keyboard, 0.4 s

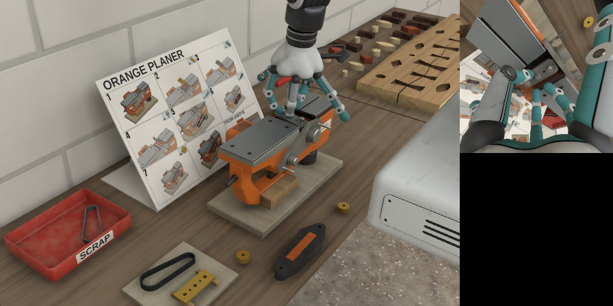R 126 506 961, -8 100 5, -68 -2 -74, 28, tips 0 -22 147, 113 -37 129, 13 18 146, -13 18 146, -113 -37 129. Base. Camera 698, 0 54 84, 100 0 0

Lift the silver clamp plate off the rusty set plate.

> a1 f9 x1
